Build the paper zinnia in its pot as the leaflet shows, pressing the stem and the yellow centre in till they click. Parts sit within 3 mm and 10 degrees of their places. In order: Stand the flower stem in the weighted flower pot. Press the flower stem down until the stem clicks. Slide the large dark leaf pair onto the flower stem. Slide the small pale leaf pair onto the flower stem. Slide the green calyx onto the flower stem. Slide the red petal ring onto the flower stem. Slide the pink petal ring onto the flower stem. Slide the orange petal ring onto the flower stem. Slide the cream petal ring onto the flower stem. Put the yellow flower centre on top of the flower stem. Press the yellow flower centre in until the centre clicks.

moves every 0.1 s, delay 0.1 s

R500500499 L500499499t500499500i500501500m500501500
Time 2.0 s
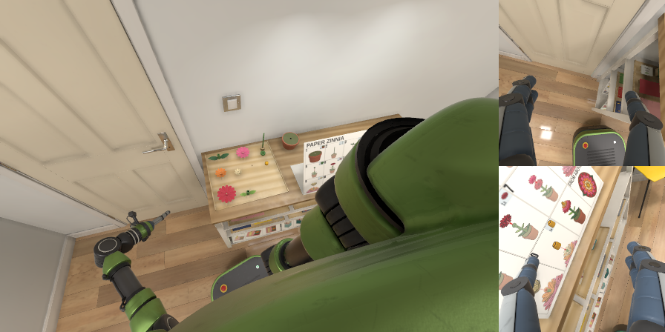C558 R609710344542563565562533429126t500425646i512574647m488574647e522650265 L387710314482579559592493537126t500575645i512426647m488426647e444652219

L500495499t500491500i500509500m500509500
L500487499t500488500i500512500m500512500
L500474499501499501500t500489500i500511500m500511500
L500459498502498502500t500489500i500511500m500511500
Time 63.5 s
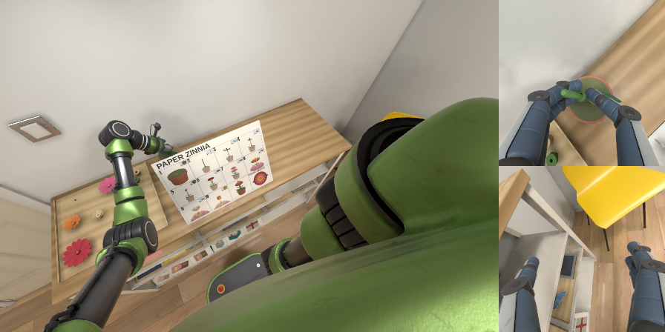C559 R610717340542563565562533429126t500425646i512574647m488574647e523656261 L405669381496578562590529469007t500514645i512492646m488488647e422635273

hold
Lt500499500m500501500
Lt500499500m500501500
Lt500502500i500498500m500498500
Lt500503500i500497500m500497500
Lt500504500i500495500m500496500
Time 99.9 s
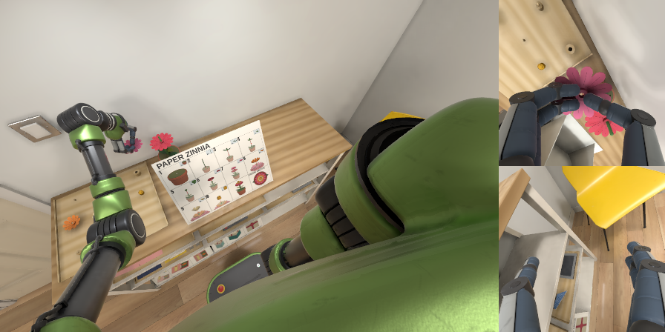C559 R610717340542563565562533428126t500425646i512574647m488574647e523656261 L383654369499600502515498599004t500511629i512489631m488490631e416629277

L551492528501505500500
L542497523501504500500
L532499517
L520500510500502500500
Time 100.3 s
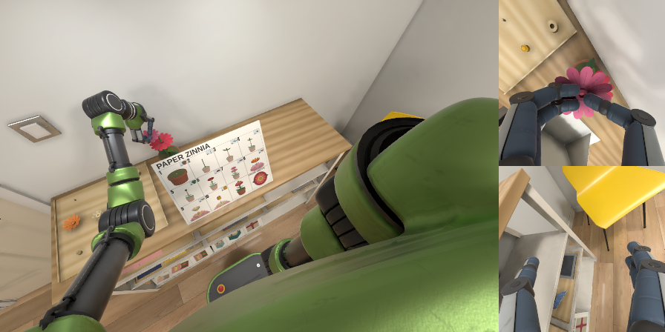C559 R610717340542563565562533428126t500425646i512574647m488574647e523656261 L399651378499600503520497598004t500511629i512489631m488490631e422626282

hold
hold
hold
hold
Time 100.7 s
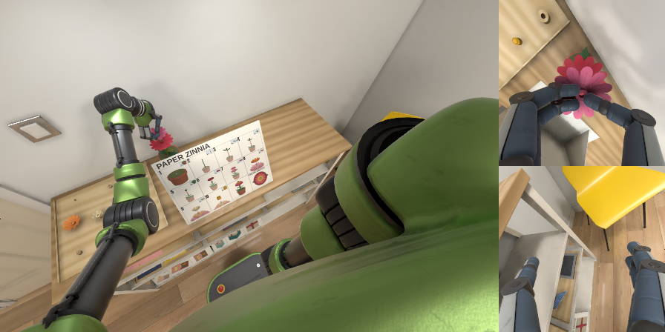C559 R610717340542563565562533428126t500425646i512574647m488574647e523656261 L404652381499600503522498598004t500511629i512489631m488490631e424625284

hold
hold
hold
L499500498
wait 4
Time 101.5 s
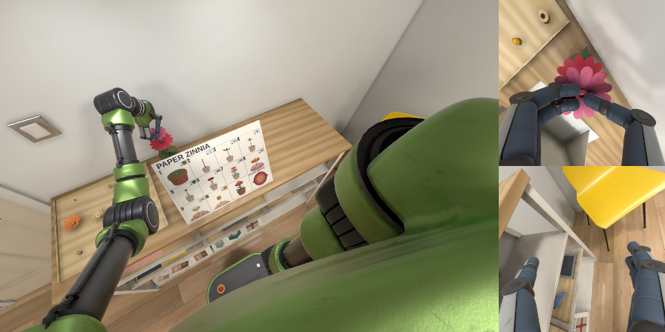C559 R610717340542563565562533428126t500425646i512574647m488574647e523656261 L404652381499600503522497597004t500511629i512489631m488490631e424625284

hold
hold
Lt500496498
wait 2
L500502499501500501500
L501506499502500501500
L501509499
L501511498
L500514499
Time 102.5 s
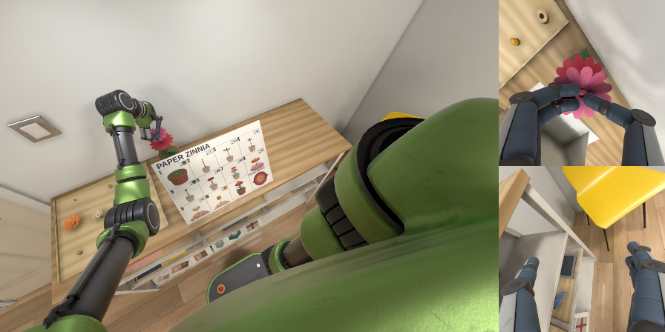C559 R610717340542563565562533428126t500425646i512574647m488574647e523656261 L404653381499600504522496597004t500511629i512489631m488490631e425626283

L500517499
L500518499
L500516498
L500511498
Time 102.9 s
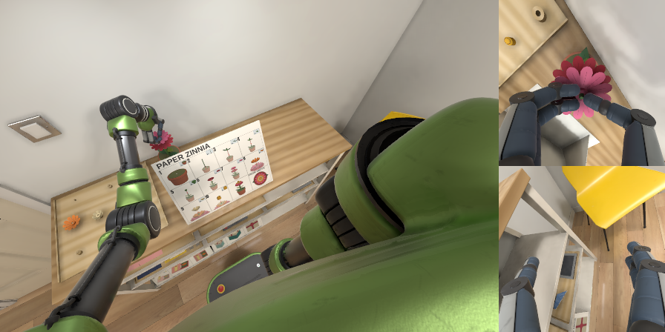C559 R610717340542563565562533428126t500425646i512574647m488574647e523656261 L404658381498600504522496597004t500511629i512489631m488490631e425628282

hold
hold
hold
hold
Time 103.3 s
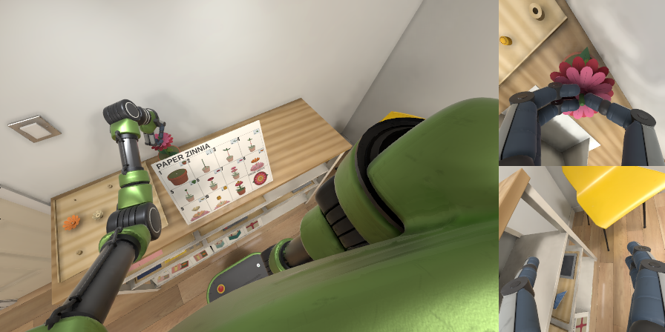C559 R610717340542563565562533428126t500425646i512574647m488574647e523656261 L404661381498600504522496597004t500511629i512489631m488490631e425628281

Lt500497498i500503498
Lt500499500i500501500m500501500
Lt500501500i500499500m500499500
Lt500502500i500498500m500497500
Lt500504500i500496500m500496500
Lt500505500i500495500m500495500
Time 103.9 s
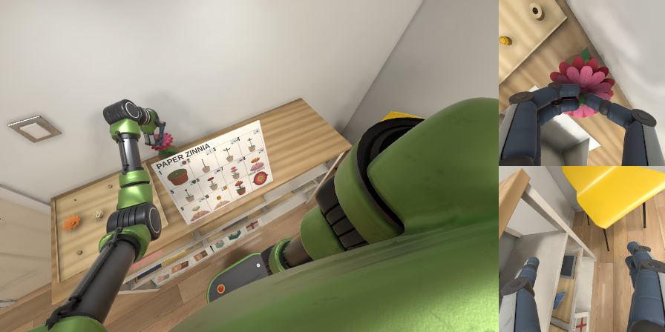C559 R610717340542563565562533428126t500425646i512574647m488574647e523656261 L404661381498600504522496597006t500512629i512488631m488490631e425628281

Lt500506500i500494500m500494500
hold
Li500498499
hold
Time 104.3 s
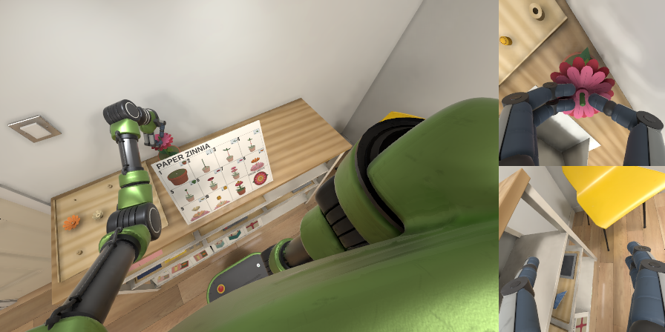C559 R610717340542563565562533428126t500425646i512574647m488574647e523656261 L404661381498600504522496597018t500518629i512482631m488484631e425629281

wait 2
L500498499
L500493499
L500487499
L500482499
L500481498
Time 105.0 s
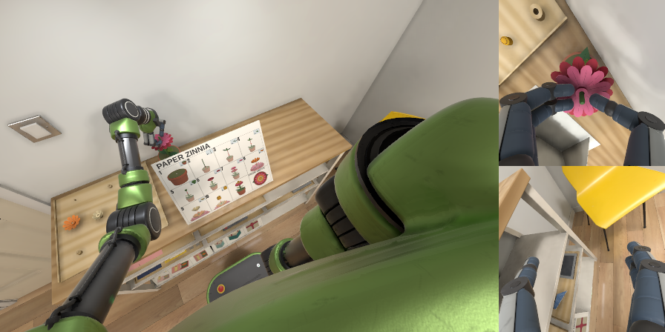C559 R610717340542563565562533428126t500425646i512574647m488574647e523656261 L404660381498600504522496597019t500519629i512482630m488482631e425628281

L500486498
hold
hold
hold
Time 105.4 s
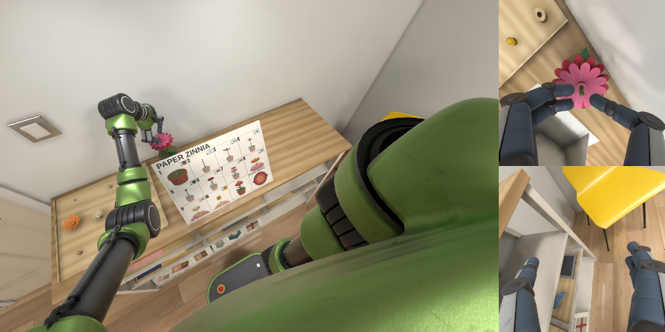C559 R610717340542563565562533428126t500425646i512574647m488574647e523656261 L404655381498600505522496597019t500519629i512482630m488482631e425627282

hold
Lt500501501i500500501m500499500
Lt500507507i500494506m500493506
Lt500525516i500477515m500476515
Lt500543517i500457517m500457517
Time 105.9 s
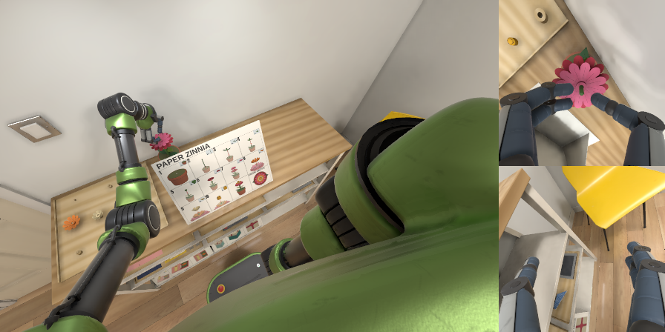C559 R610717340542563565562533428126t500425646i512574647m488574647e523656261 L404655381498600504522496597027t500523633i512479634m488478634e425627282

Lt500544509i500452509m500453509
hold
Lt500517498m500484498
Lm500494498
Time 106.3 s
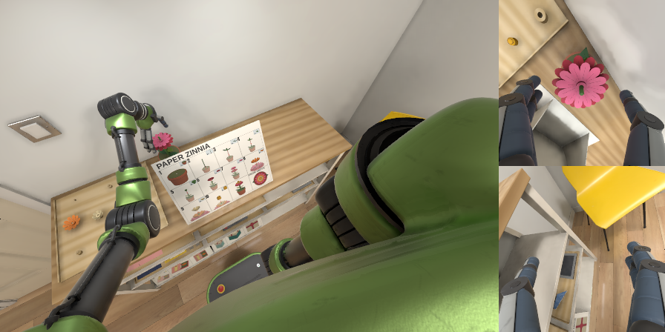C559 R610717340542563565562533428126t500425646i512574647m488574647e523656261 L404655381498600504522496597123t500569647i512429648m488430648e425627282

Lt500504499i500498499m500498499
L500497499t500496500i500504500m500503500
L500491499t500488500i500512500m500512500
L499482498i500512500
L492473491504499501500t500490499i500511499m500510499
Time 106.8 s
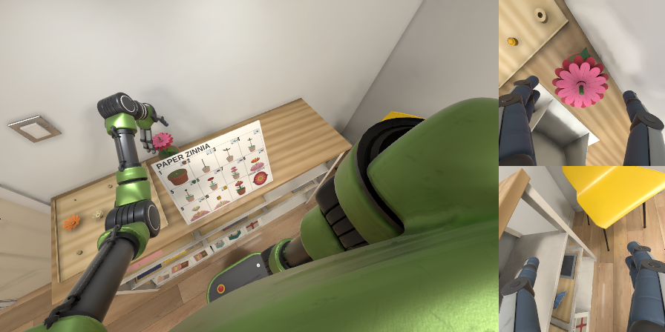C559 R610717340542563565562533428126t500425646i512574647m488574647e523656261 L404655381498600504522496597121t500570646i512432647m488431647e425627282

L484469483507498503500t500490499i500510499m500510499
L473478471513496506500t500489500i500511500m500511500
L463490462517495509500t500488500i500512500m500512500
L457501456520494510500t500488500i500506500m500512500
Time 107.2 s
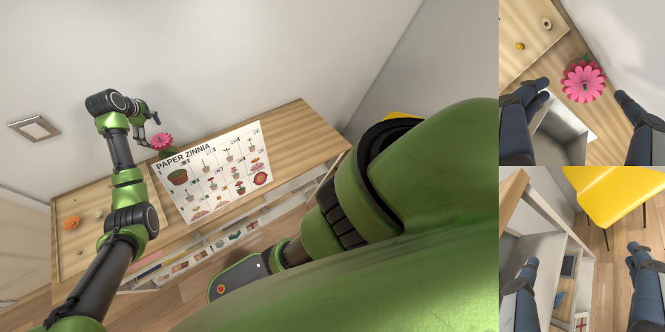C559 R610717340542563565562533428126t500425646i512574647m488574647e523656261 L400646377496599511521491597093t500556645i512447646m488445646e424629279

L454506453521493511500t500496500i500505500m500505500
L453509451521493511500t500495500i500504500m500504500
L452510450521493511500t500495500i500506500m500504500
L450512449519493510500t500497500i500503500m500502500
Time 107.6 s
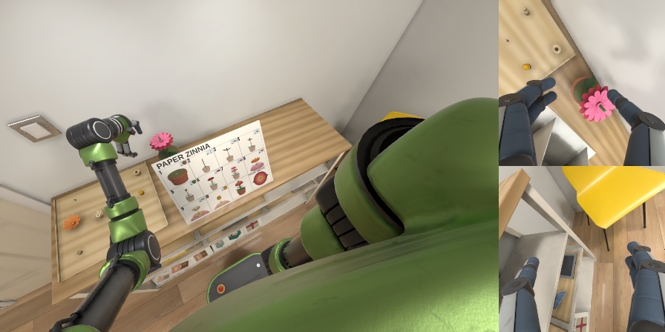C559 R610717340542563565562533429126t500425646i512574647m488574647e523656261 L387648365484594531516472594075t500547646i512454646m488455647e424643262

L449513449516492508500t500493500i500506500m500506500
L448516449512492505500t500501500i500499500m500499500
L448517450508492503500i500499500m500499500
L448520450503492500500t500503500
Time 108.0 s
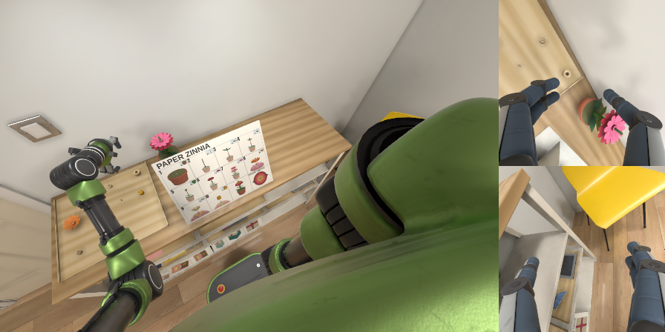C559 R610717340542563565562533429126t500425646i512574647m488574647e523656261 L371651350473585546512456589065t500541646i512459646m488459647e426651245

L449521451499492498500
L449523452495492495500
L450525453491493492500
L450527455487493489500
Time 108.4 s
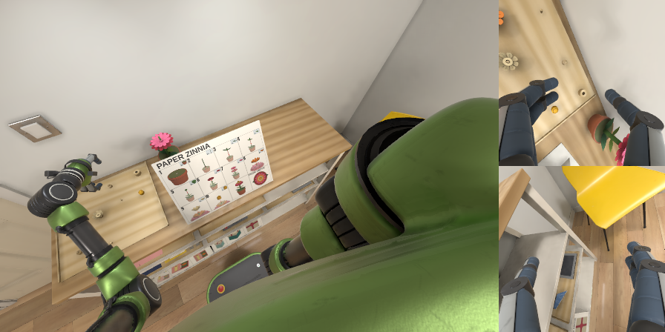C559 R610717340542563565562533429126t500425646i512574647m488574647e523656261 L356657337470584546506454588069t500544646i512458646m488457647e425653237

L451527456484493487500
L452527458482493485500
L454527458481493485500
L454527459480494484500
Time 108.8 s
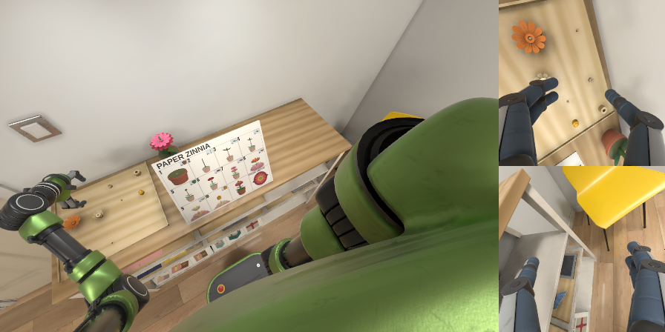C559 R610717341542563565562533429126t500425646i512574647m488574647e523656261 L339667322479593530493468594070t500544646i512457646m488457647e416651238

L456528460481494485500
L460531463482494486500
L466535469485495488500
L477534478490496492500
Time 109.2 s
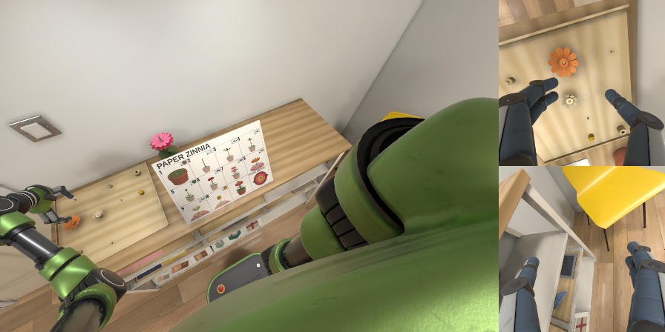C559 R610716340542563565562533429126t500425646i512574647m488574647e524656261 L327675311492599512484487598070t500544646i512457646m488457647e403644242

L487529487
L496519494
hold
hold
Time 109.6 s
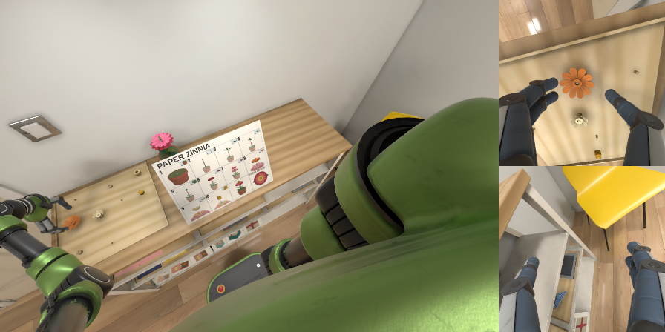C559 R611716340542563565562533429126t500425646i512574647m488574647e524656261 L320686304501600501479500598070t500544646i512457646m488457647e398640243

hold
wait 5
L501499500
hold
hold
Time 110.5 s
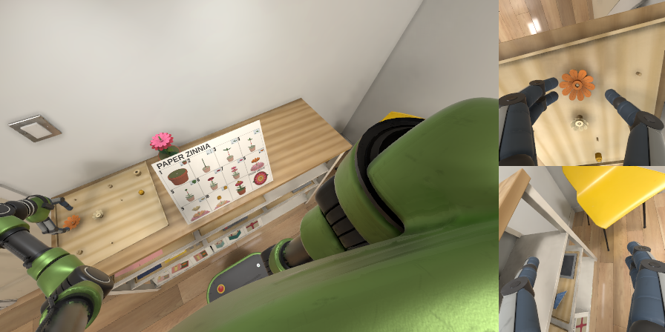C559 R610716340542563565562533429126t500425646i512574647m488574647e524656261 L320687304500600500479500598070t500544646i512457646m488457647e398640243

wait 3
L503502498499500500500
L504507496
L505512496
L504514496500499501500
L503513497
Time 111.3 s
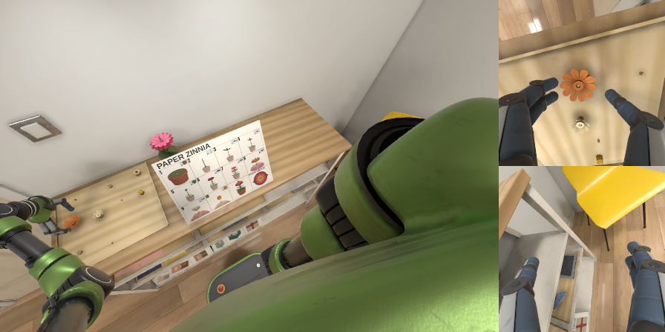C559 R610716340542563565562533429126t500425646i512574647m488574647e524656261 L320688303500600500479500598070t500544646i512457646m488457647e398641243

L502510498
L501506499500500500500
hold
hold
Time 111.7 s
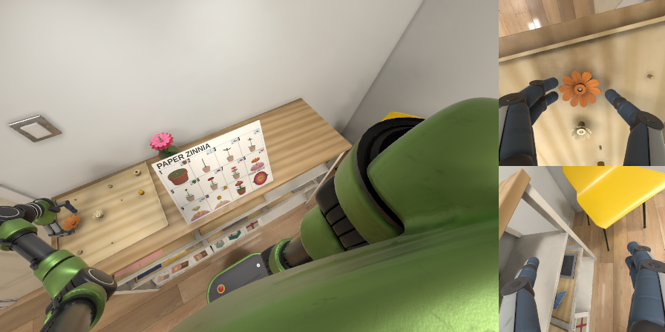C559 R610716340542563565562533429126t500425646i512574647m488574647e524656261 L321692303500600500478500598070t500544646i512457646m488457647e400642242

hold
hold
Lt500495500i500505500m500505500
hold
Lt500495500i500505500m500505500
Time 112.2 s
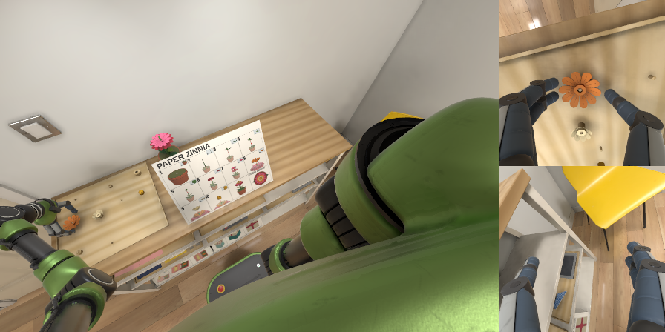C559 R610716340542563565562533429126t500425646i512574647m488574647e524656261 L321693303500600500479500598066t500542646i512459646m488459647e399642242

Lt500495500i500505500m500505500
Lt500498500i500501500m500501500
Lt500498500i500503500m500503500
Li500501500m500501500
hold
Lt500498500i500501500m500501500
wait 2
L501495500i500502500m500502500
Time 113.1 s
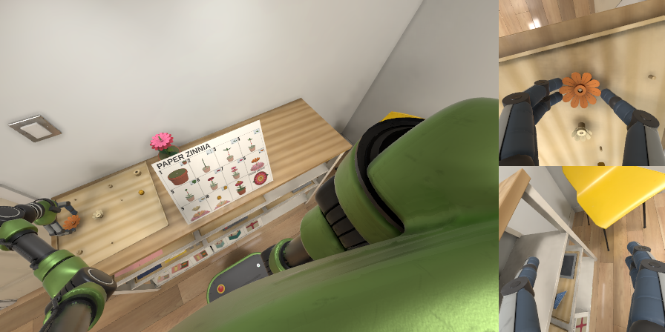C559 R610716340542563565562533429126t500425646i512574647m488574647e524656261 L321693303500600500479500598056t500537646i512464647m488464647e399642242

L502490500
L503483501
L506477504
L512467510500501500500m500501500
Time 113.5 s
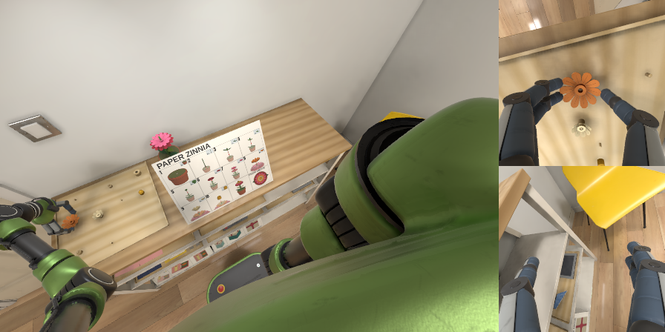C559 R610716340542563565562533429126t500425646i512574647m488574647e524656261 L321690303500600500479500598055t500537646i512464647m488464647e399642242

L519458517500503500500t500498500
L529453526500503500500
L537453533500504500500
L544459540500504500500
